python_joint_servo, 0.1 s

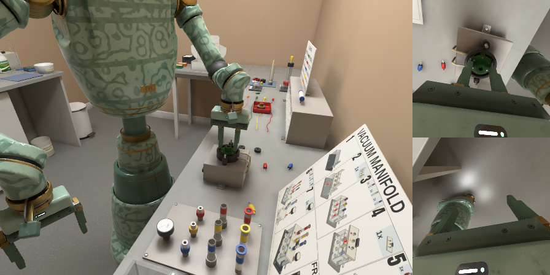R joints 26 58 -51 89 82 -81 48, 375 -407 837, 0 0 -100, 0 -100 0, 110. L joints 36 11 -44 87 78 -131 29, 443 92 914, -1 0 -100, -88 -47 1, 37. Torso joints 445. Base. Camera 831 -399 1282, -62 62 -48, 70 71 2
right.servo_j([0.456, 1.021, -0.892, 1.558, 1.436, -1.412, 0.843])
right.gripper.move(0.110)
left.servo_j([0.632, 0.183, -0.763, 1.510, 1.366, -2.287, 0.514])
left.gripper.move(0.037)
torso.move(0.445)
base.move(0.000, 0.000, 0.000)

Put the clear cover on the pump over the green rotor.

right.servo_j([0.456, 1.021, -0.892, 1.560, 1.435, -1.412, 0.845])
left.servo_j([0.623, 0.217, -0.756, 1.588, 1.444, -2.366, 0.588])
